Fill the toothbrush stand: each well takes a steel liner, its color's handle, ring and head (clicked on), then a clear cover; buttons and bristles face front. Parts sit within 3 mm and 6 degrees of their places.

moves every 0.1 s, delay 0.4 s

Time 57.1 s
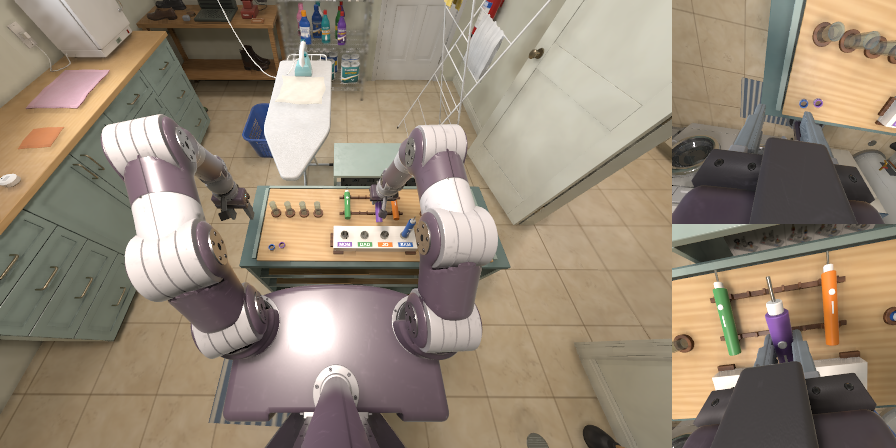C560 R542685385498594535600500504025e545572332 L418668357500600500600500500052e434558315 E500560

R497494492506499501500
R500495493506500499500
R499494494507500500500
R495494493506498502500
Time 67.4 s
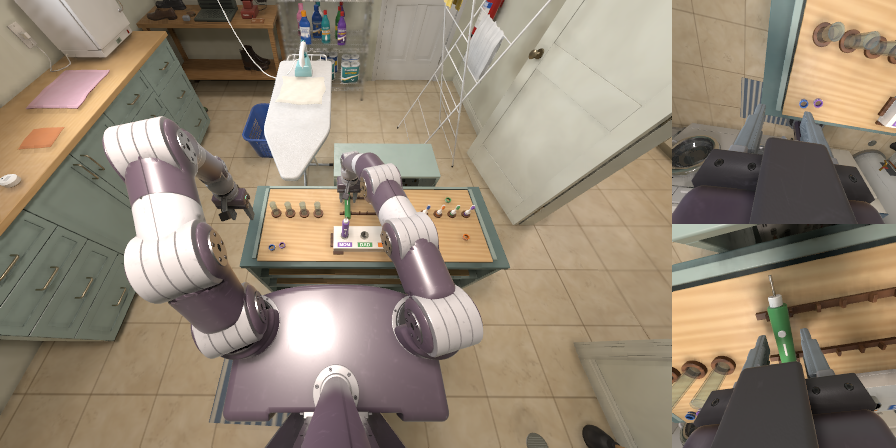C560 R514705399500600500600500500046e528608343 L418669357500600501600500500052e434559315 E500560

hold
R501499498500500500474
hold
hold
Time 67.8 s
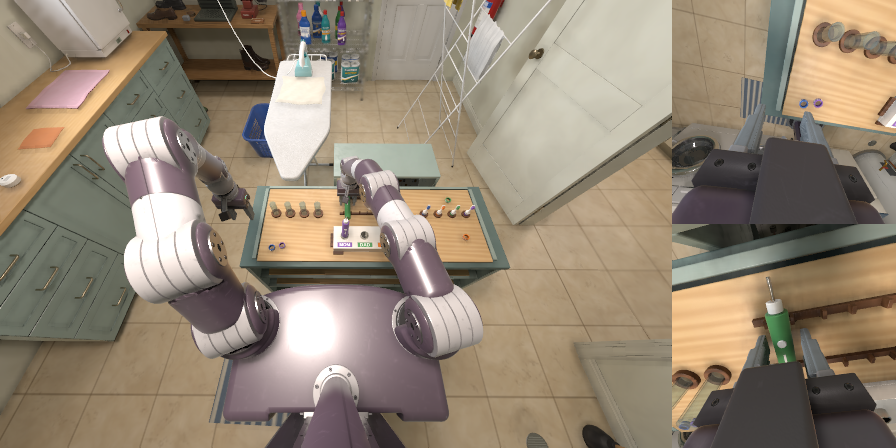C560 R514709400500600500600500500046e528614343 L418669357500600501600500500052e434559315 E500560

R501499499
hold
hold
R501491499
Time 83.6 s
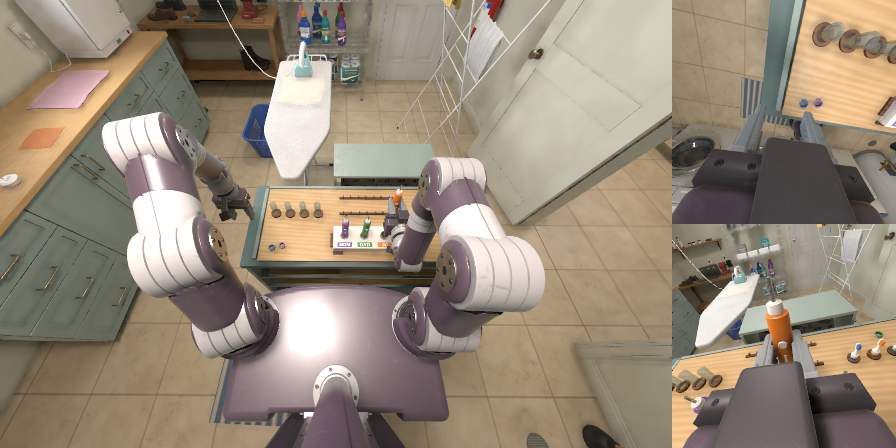C560 R550655365502521598600501498025e549579317 L418669357500600501600500500052e433558317 E500560

R500510498500500500500
R500503499
hold
hold
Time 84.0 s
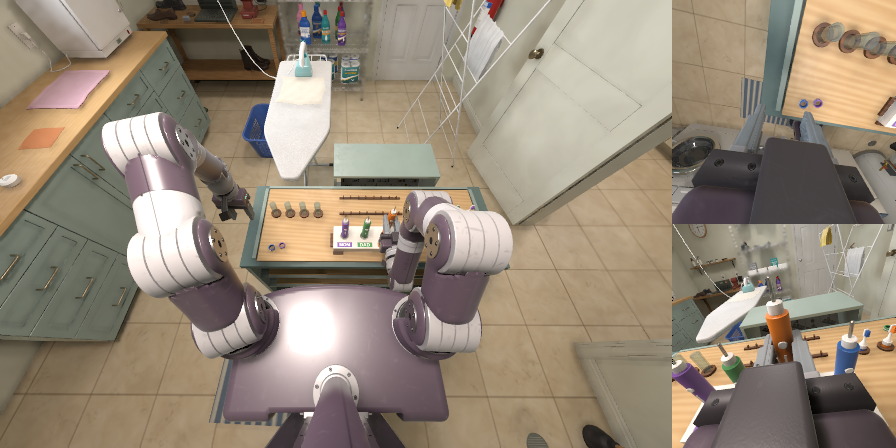C560 R548672359499506600600500501025e550604319 L418669357500600501600500500052e433558316 E500560

hold
R502500500
R502502500
R501504499
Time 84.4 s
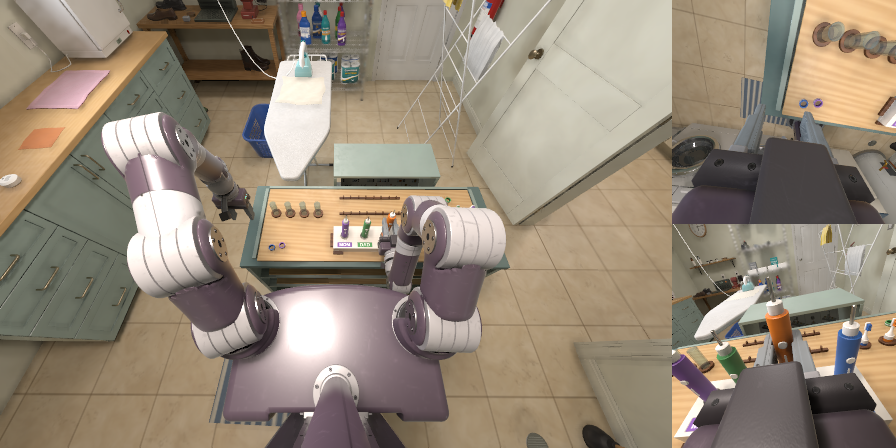C560 R548676359499506600600500501025e550607320 L418669357500600501600500500052e433558317 E500560

R501504499
R501504499
R501504499
R500504499
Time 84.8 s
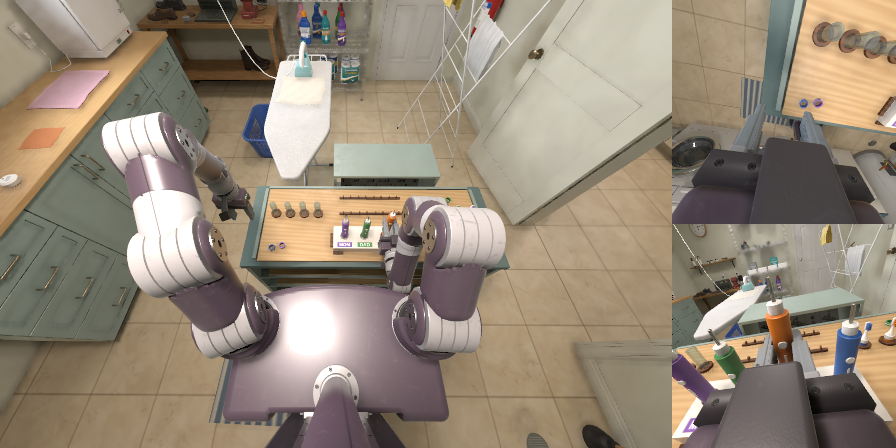C560 R549676359499506600600500501025e550608320 L418669357500600500600500500052e433558317 E500560

R500504499
R500504499
R500504499
R500504498
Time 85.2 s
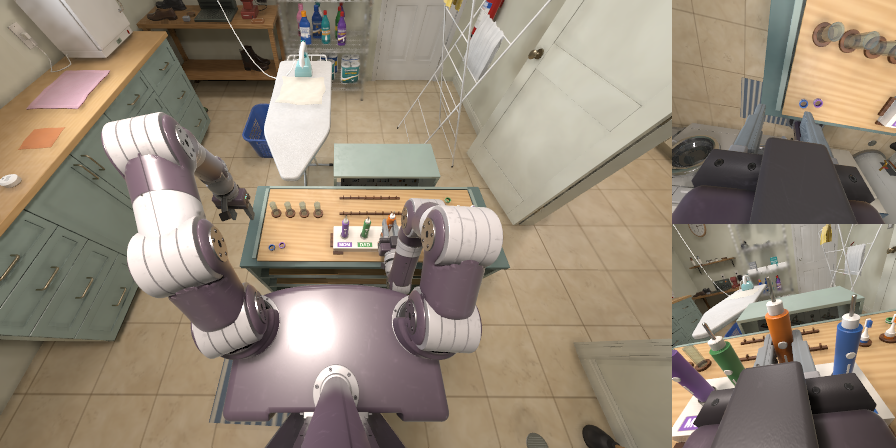C560 R549679359499506600600500501025e550610320 L418669357500600500600500500052e433558317 E500560

R501504499
R501504499
R500504499
R500504499
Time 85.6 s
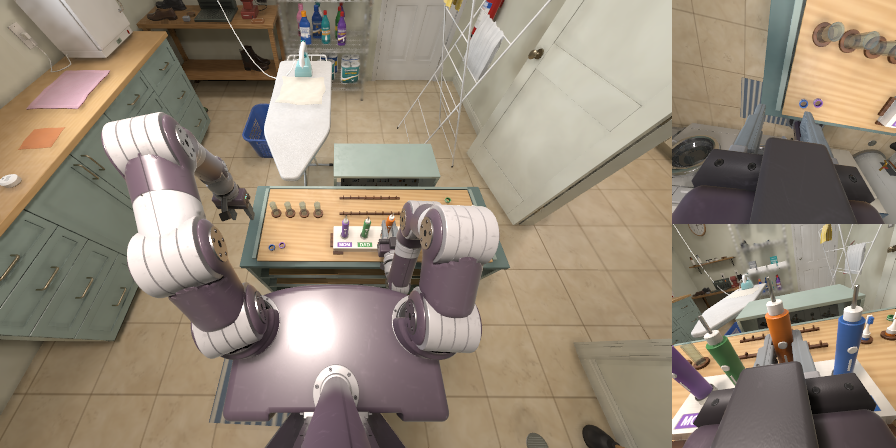C560 R549681359499506600600500501025e550612320 L418669357500600500600500500052e433558317 E500560

R500505499
R501504498
R501504498
R500504499
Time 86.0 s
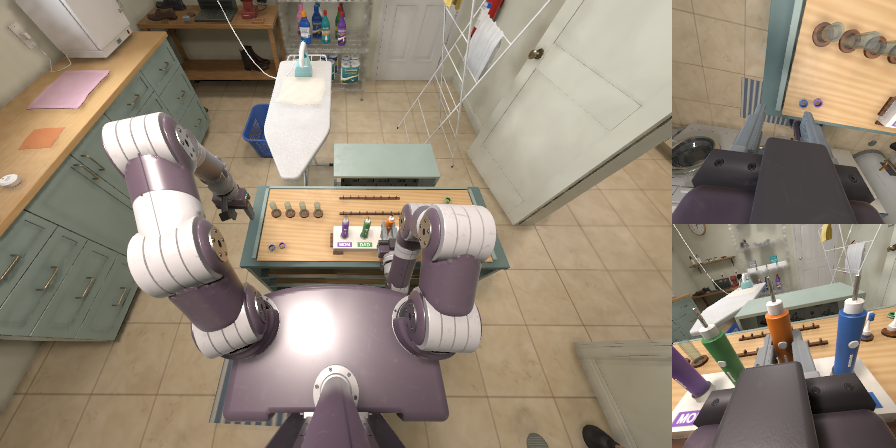C560 R549683359499506600600500501025e550615320 L418669357500600500600500500052e433558317 E500560

R500503499
hold
hold
hold
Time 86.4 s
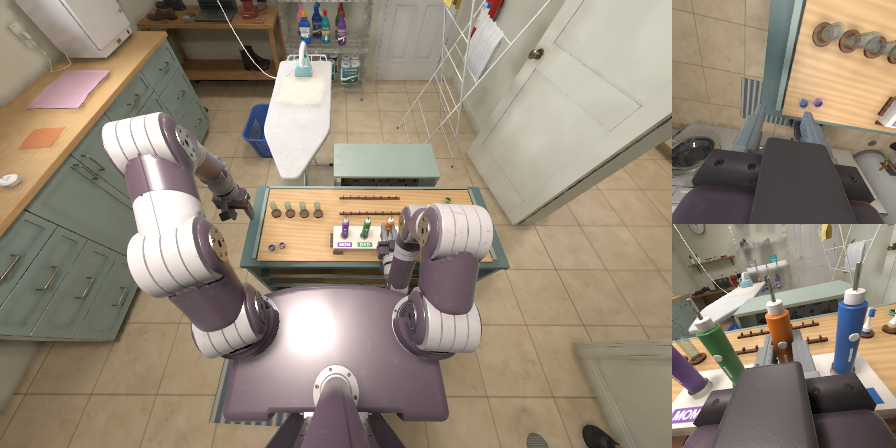C560 R549686359499506600600500501025e550617319 L418669357500600500600500500052e433558317 E500560

hold
R500501499499500500521
hold
R501499499500500500500
hold
R500498499
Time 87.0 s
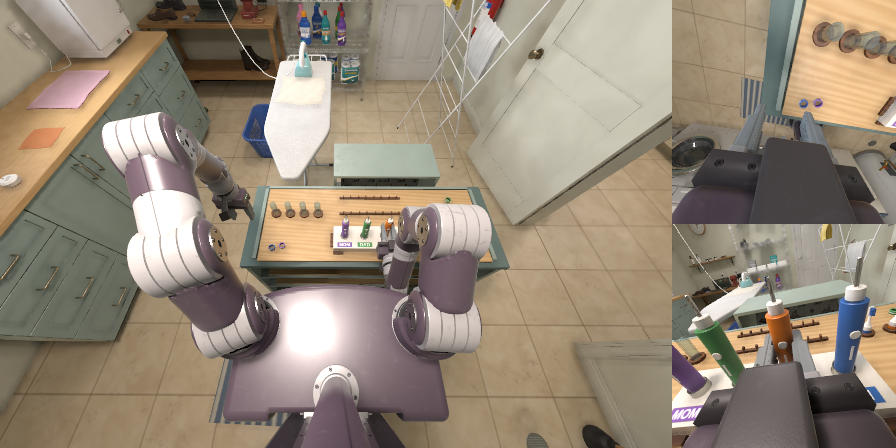C560 R549686359499505600600500501025e550618319 L418669357500600500600500500052e433558317 E500560

R500491499
R500481500
R501467503497501500500
R501456505494502500500
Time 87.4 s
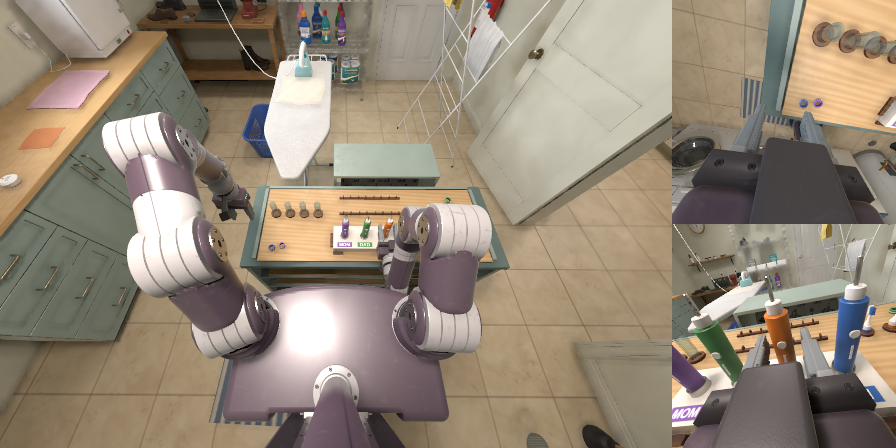C560 R549687359499506600600500501046e550618319 L418669357500600500600500500052e433558317 E500560

R501454508489502500500
R503459509484502500500
R509465507482503501500
R516471505482505501500
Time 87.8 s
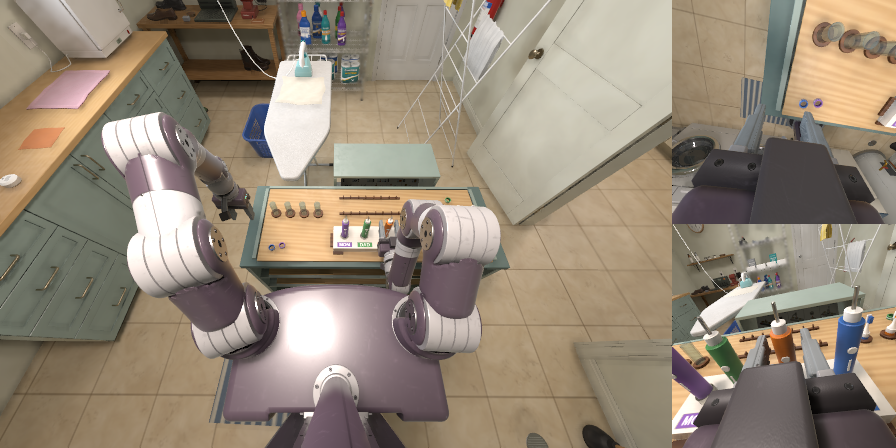C560 R549681359499507600600500501046e550608320 L418669357500600500600500500052e433558316 E500560

R523481502483507501500
R528489498483508502500
R531496496483509503500
R531500495483510503500
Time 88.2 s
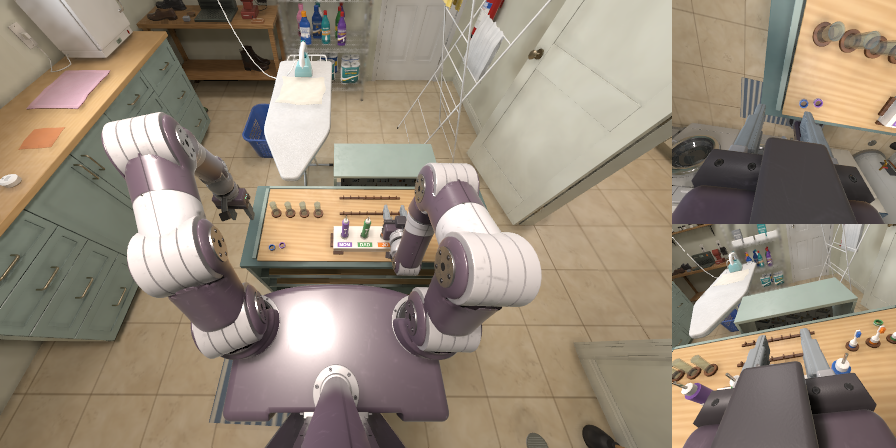C560 R551661363503530595600500497046e549575315 L418669357500600500600500500052e434558317 E500560

R530501494483510503500
R530502493483509504500
R530504493483509504500
R529505494483509504500
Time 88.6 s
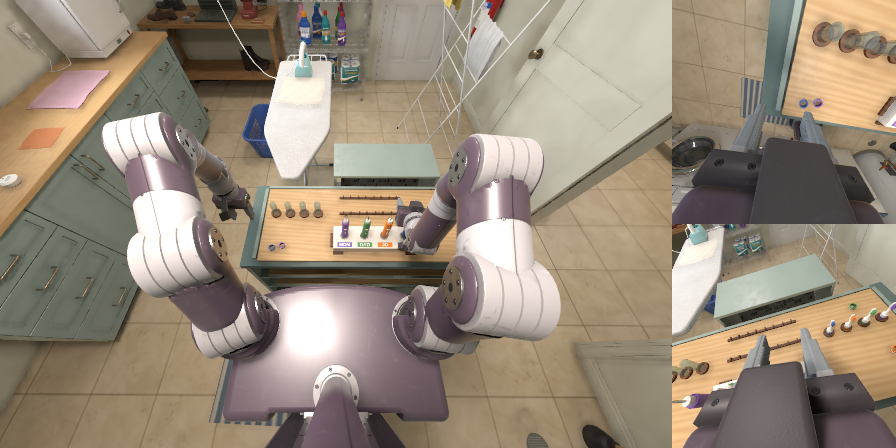C560 R562656363512554583599500486046e554556306 L418669357500600500600500500052e433558317 E500560

R529508494483508505500
R528512494482506505500
R526517495482503504500
R525521496482500503500
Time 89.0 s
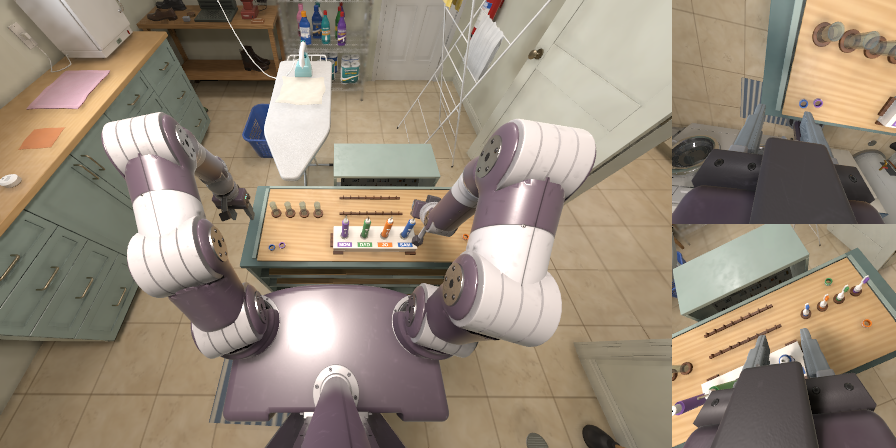C560 R575657360518574565596500472046e558549302 L418669357500600500600500500052e433558317 E500560

R521525496483496503500
R516527496484493504500
R513527497485490504500
R510528498486489503500
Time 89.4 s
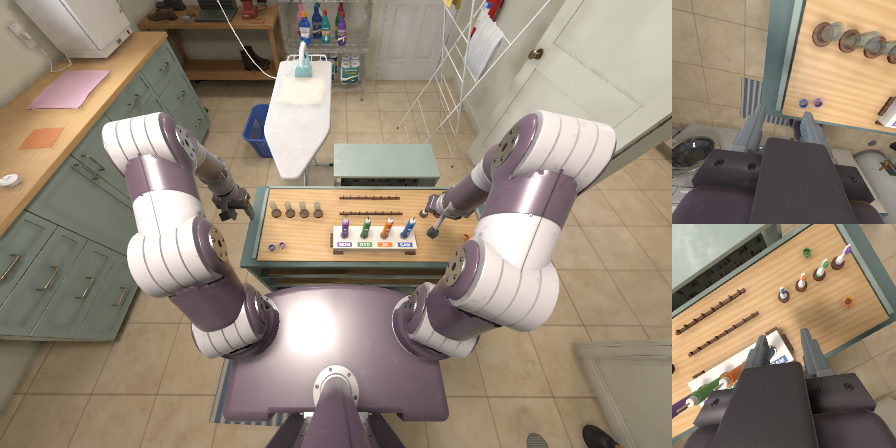C560 R586663358517589542594498465046e564549305 L418669357500600501600500500052e433558317 E500560

R508529498487489504500
R507531498488488504500
R507536500492488503500
R507540500495490502500
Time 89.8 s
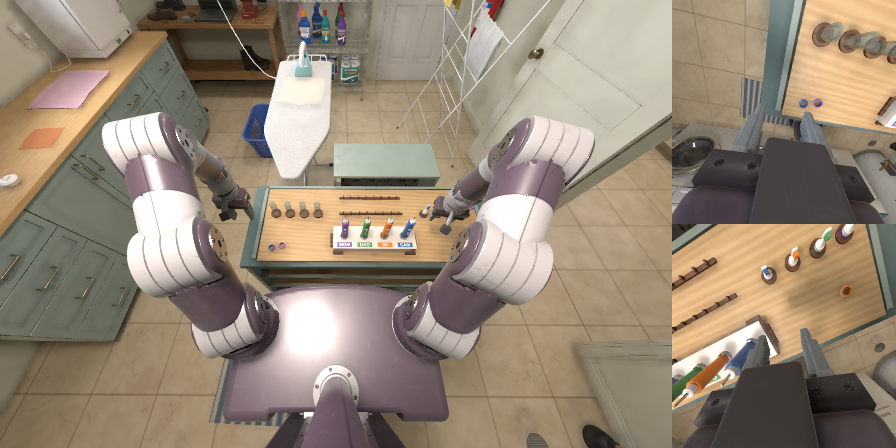C560 R593673357510597522596496473046e572558315 L418669357500600501600500500052e433558316 E500560

R505533500498493501500
R502522500500497500500
R500510499
R499502498
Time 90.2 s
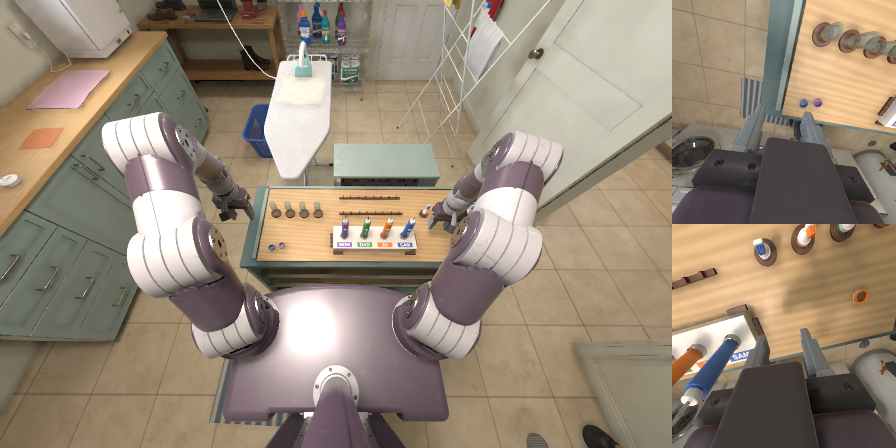C560 R597689357501600502600499494046e579573324 L418669357500600501600500500052e433558316 E500560

R499499499
hold
hold
hold
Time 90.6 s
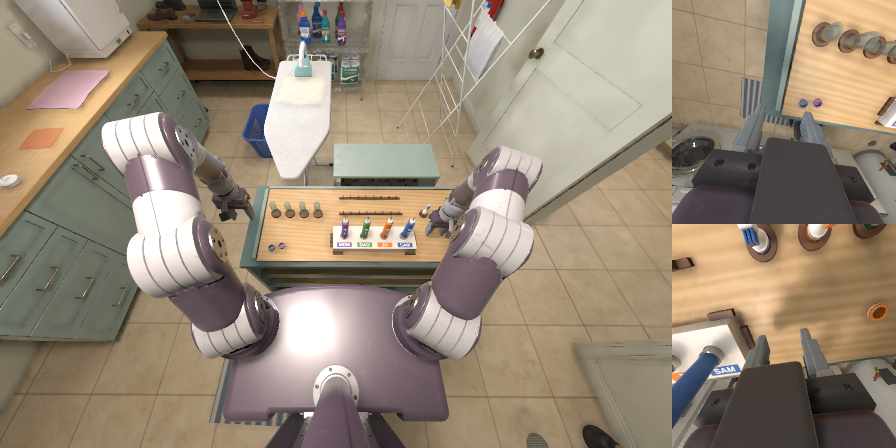C560 R598700357500600500600500500046e581582327 L417669357500600501600500500052e433558316 E500560

B500496500
B500485500
B500470500
B500457500
B500449500
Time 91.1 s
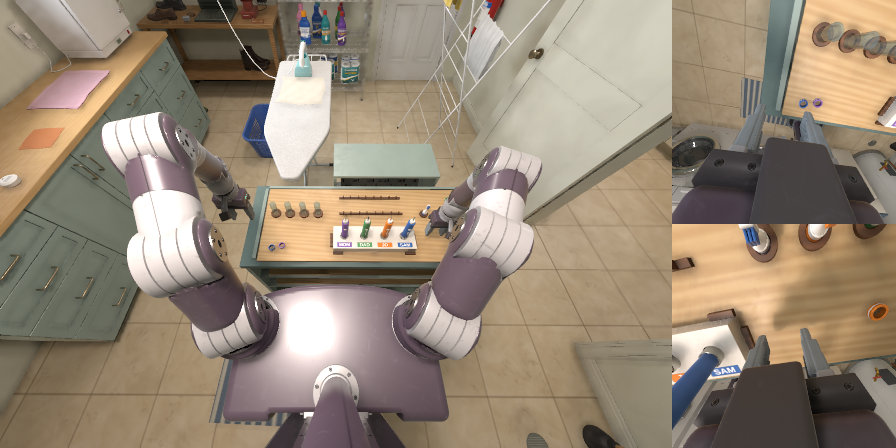C560 R598700357500600500600500500046e581582328 L418669357500600500600500500052e433558316 E500560

B500446500
B500449500
B500459500
B501471500
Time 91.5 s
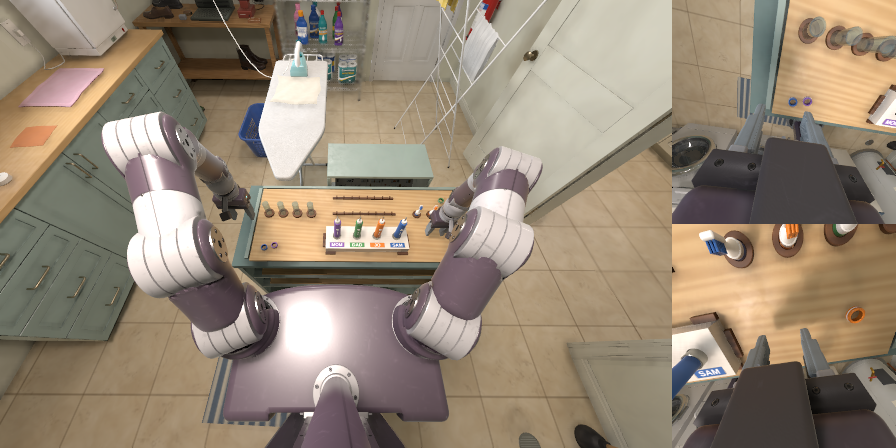C560 R600700357500600500600500500046e585583328 L419670357501600500600499500052e436558316 E500560

B501486500
hold
hold
hold
